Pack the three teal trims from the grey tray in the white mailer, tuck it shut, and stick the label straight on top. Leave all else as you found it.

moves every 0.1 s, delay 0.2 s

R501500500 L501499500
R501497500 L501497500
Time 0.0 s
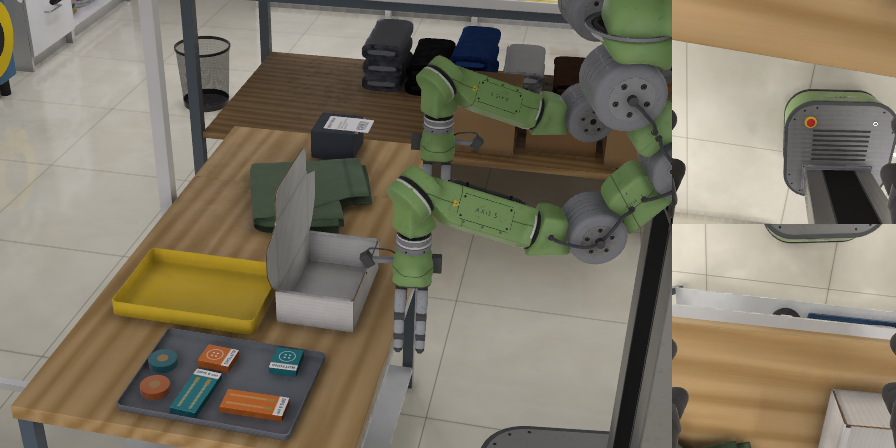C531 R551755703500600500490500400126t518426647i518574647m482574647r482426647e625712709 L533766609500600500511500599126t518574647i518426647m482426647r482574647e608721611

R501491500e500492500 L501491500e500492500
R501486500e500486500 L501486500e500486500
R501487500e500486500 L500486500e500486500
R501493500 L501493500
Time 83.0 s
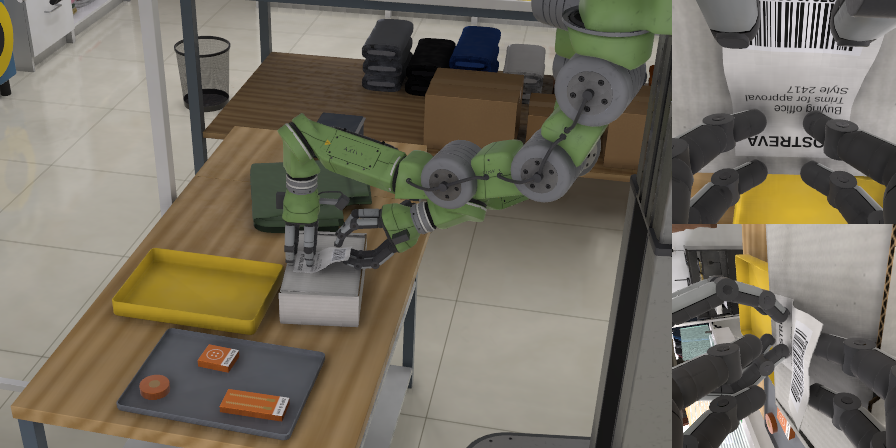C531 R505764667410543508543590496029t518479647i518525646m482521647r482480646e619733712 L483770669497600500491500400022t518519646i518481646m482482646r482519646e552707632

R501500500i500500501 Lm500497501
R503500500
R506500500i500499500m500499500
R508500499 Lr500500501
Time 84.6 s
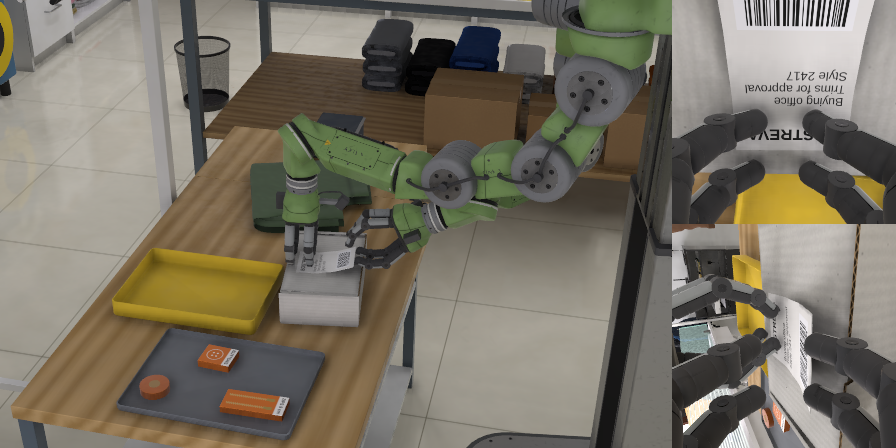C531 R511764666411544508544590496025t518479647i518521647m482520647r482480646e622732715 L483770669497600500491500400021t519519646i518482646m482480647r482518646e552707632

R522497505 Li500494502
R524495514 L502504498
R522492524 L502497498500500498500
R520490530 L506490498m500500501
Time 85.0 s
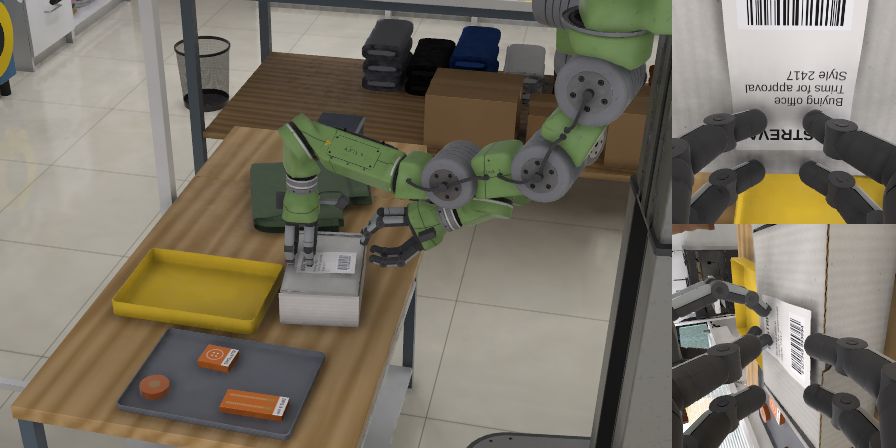C531 R520763669411544508544590496025t518479647i518521647m482520647r482480646e626730722 L483770669498600500491500400022t519519647i518481647m482480647r482519647e552707632

R520489531 L512483498500500499500i500498501m500501500r500501500
R519490528 L524484497t500500499i500503499r500499499
R516492523 L536491496i500504498m500501499e525513492
R510495514 L537500496499500499500i500504499e526516491
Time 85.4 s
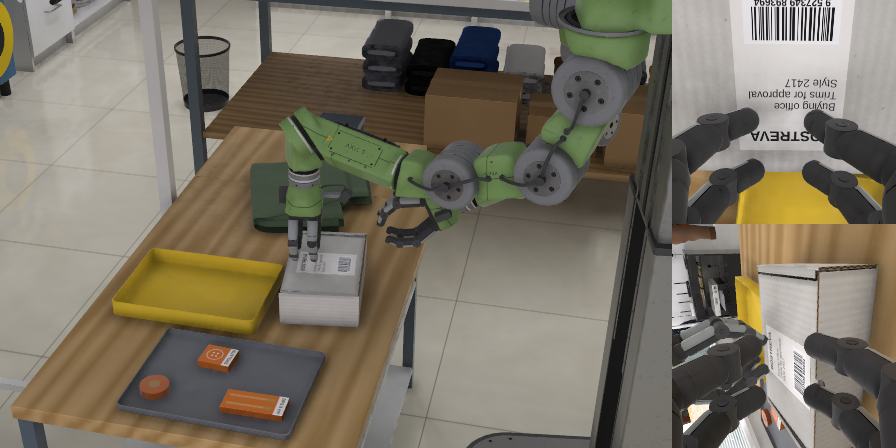C531 R528759682411544508544590496025t518479647i518521647m482520647r482480646e637724732 L488765668499600500491500400027t519519647i518477648m482480647r482520647e556707630

R504498506 L527507497
R500500501 L515512498i500501500
L506514499
L502514499
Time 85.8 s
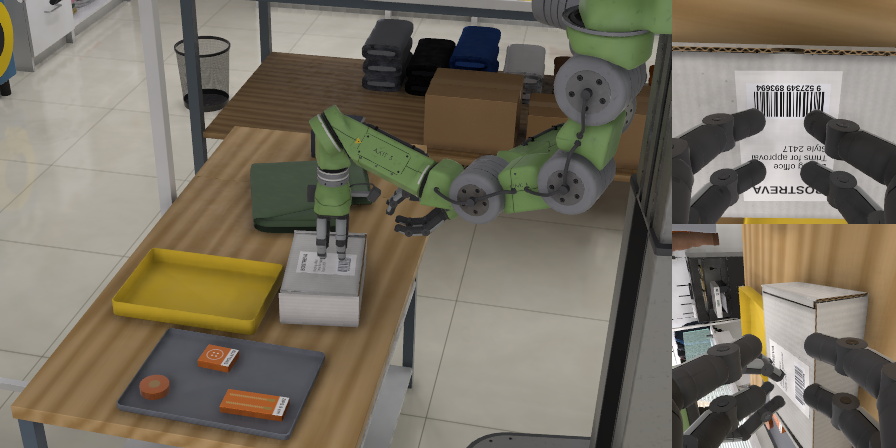C531 R531757686411544508544590496025t518479647i518521647m482520647r482480646e641721734 L500767667499600499491499400023t519519646i518481647m482481647r482519646e565713627

L500511499
L501507499
hold
Lr500500501
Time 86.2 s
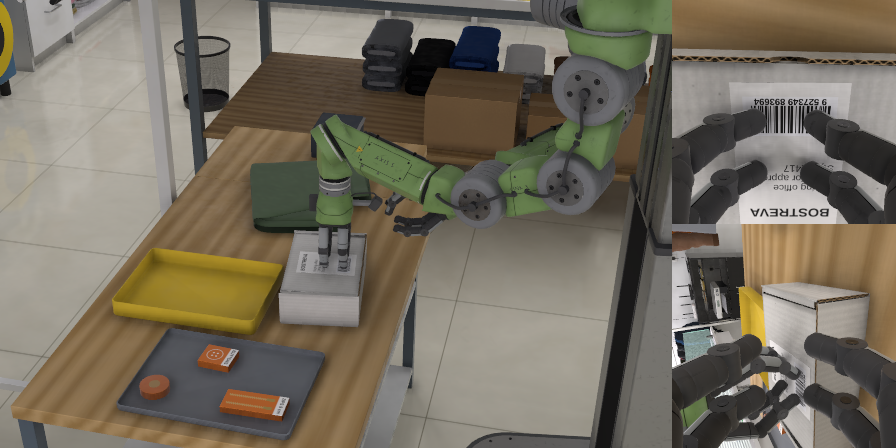C531 R530757686411544508544590496025t518479647i518521647m482520647r482480646e641721734 L499770668499600500491500400023t519519646i518481647m482482646r482519646e565714627

L502505498500500499500m500499501
hold
hold
Rt500497500i500503500m500503500r500497500 L502497499
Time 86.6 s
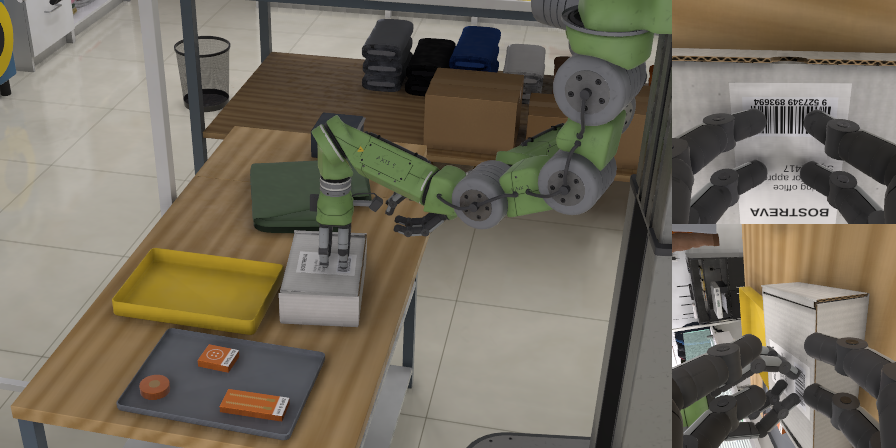C531 R530758686411544508544590496025t518479647i518521647m482520647r482480646e641721734 L499770667499600500491500400023t519519646i518481647m482481646r482519646e565714627

L502488498t500502500i500497500m500496501r500503501
Rt500495500i500505500m500505500r500495500 L502476497
Rt500498500i500502500m500503500r500497500 L504469494t500503500i500497500r500503500
Rt500495500i500505500m500506500r500494500 L508465487t500504500i500496500m500497500r500504500
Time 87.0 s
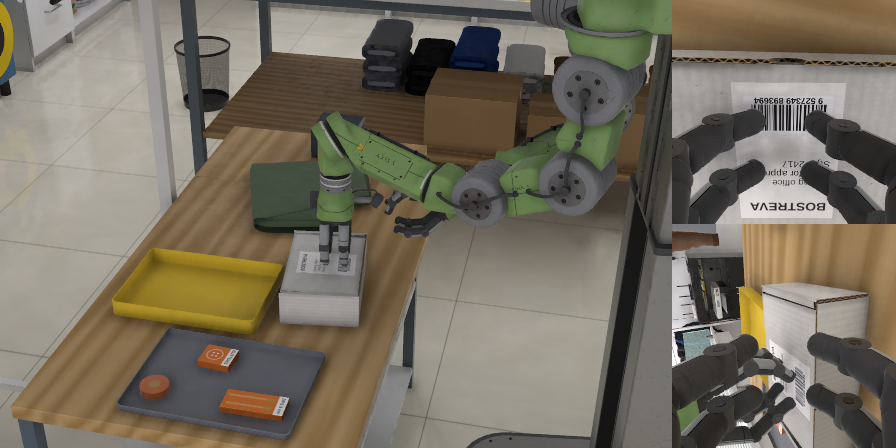C531 R530758686411544508544590496032t518476647i518524647m482523647r482477646e641721734 L500766667500600500491500400026t519521646i518479647m482479647r482521647e565712627

Rt500498500i500503500m500503500r500497500 L512464480i500498500
Rt500494500i500506500m500506500r500494500 L513463477t500504501i500495500m500495500r500505500
Rt500498500i500503500m500502500r500498500 L513464477i500497500m500497500r500503500
Rt500494500i500506500m500506500r500494500e500501500 L511471481t500505500i500494500m500494500r500505500e510480490
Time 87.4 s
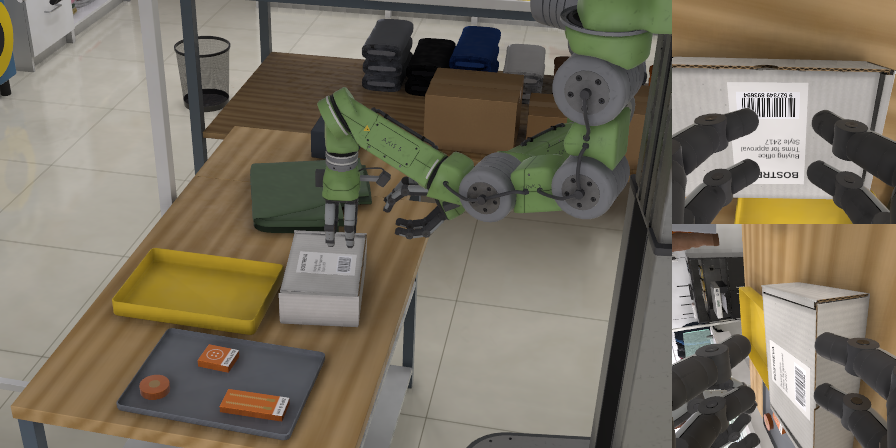C531 R530758686411544508544590496041t518471647i518528647m482528647r482471646e641721734 L504751660499600500491500400034t519525647i518475647m482475647r482525647e569708623

Re500502500 L508479486e508481493
L505488492
hold
hold
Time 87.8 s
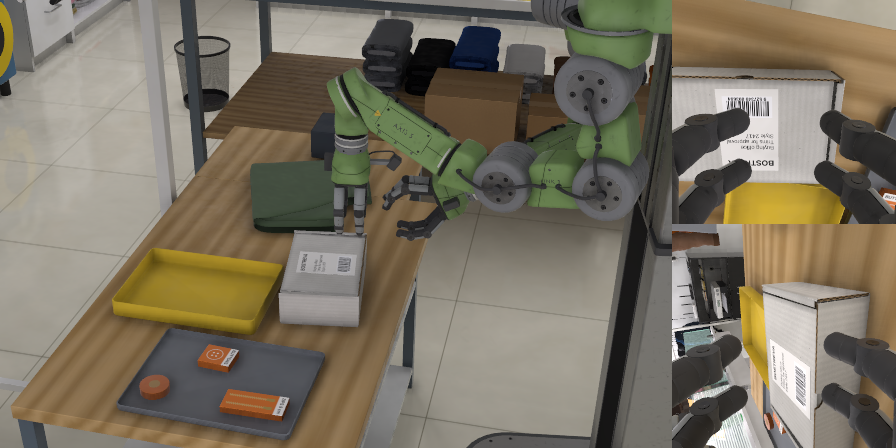C531 R530758686411544508544590496051t518466647i518533647m482534647r482466646e641722734 L507741654500600500491500400044t519530647i518470647m482470647r482529647e573701620

hold
hold
hold
hold
